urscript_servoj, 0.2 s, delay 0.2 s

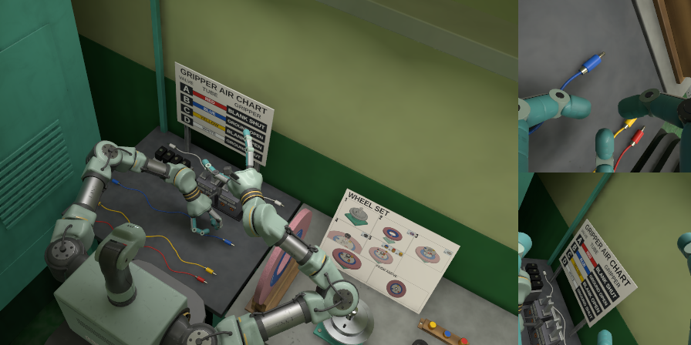R joints 98 41 -55 129 -140 64 -61, 485 -18 590, 66 75 -7, 75 -65 13, 142, tips 0 -82 147, 71 41 147, -71 41 147. L joints 92 32 -122 86 -52 43 -78, 528 69 85, -5 -62 -78, 5 -78 62, 29, tips 0 22 133, 20 -11 133, -19 -11 133. Torso joints 393. Base. Camera -321 -472 1637, 58 27 -77, 52 -85 9
servoj([1.7057, 0.7219, -0.9640, 2.2436, -2.4414, 1.1246, -1.0619]) # right
rq_move(0) # right
set_thumb([0.000, -0.082, 0.147]) # right
set_index([0.071, 0.041, 0.147]) # right
set_middle([-0.071, 0.041, 0.147]) # right
servoj([1.6071, 0.5512, -2.1357, 1.4930, -0.9122, 0.7523, -1.3658]) # left
rq_move(204) # left
set_thumb([0.000, 0.022, 0.133]) # left
set_index([0.020, -0.011, 0.133]) # left
set_middle([-0.019, -0.011, 0.133]) # left
set_torso([0.393])
set_base([0.000, 0.000, 0.0000])

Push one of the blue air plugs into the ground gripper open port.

servoj([1.7059, 0.7222, -0.9634, 2.2448, -2.4412, 1.1246, -1.0614]) # right
servoj([1.5162, 0.4858, -2.1156, 1.3830, -0.9296, 0.6529, -1.3623]) # left
set_index([0.020, -0.012, 0.133]) # left
set_middle([-0.020, -0.011, 0.133]) # left
set_base([0.000, 0.000, -0.0002])
